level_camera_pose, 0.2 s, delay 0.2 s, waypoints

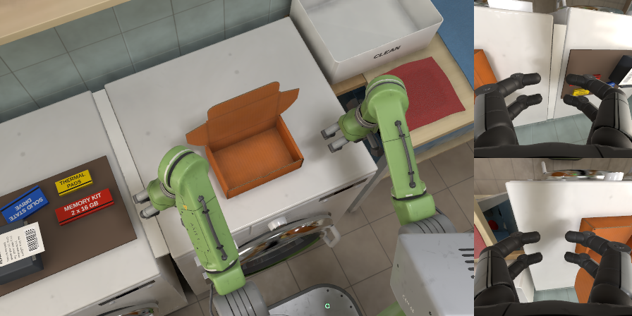R 270 1155 515, -15 98 8, -90 -10 -43, 34, tips 19 -25 130, 18 25 130, -18 25 130, -18 -25 130. L -167 1114 336, -29 96 5, -87 -23 -44, 34, tips 18 25 131, 18 -25 130, -18 -25 131, -18 25 131. Base. Camera 1274, 0 93 37, 100 0 0
R568789379485598508410490457034t500500500i500500500m500500500r500500500 L458779334471596505413477456034t500500500i500500500m500500500r500500500 B500500500

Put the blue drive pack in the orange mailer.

Rm500501500r500501500 L458779334471596505413477456059t500520514i500479514m500478514r500522514
